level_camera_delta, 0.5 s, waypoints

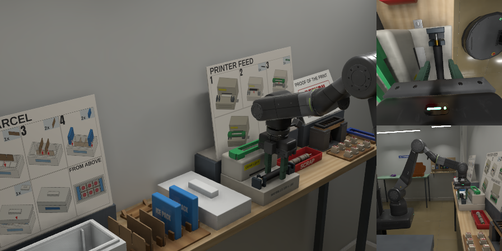R 266 708 1458, -1 100 0, 68 0 -73, 46. Camera 780, 0 35 94, 100 1 0

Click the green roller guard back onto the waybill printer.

R500472500500500500505
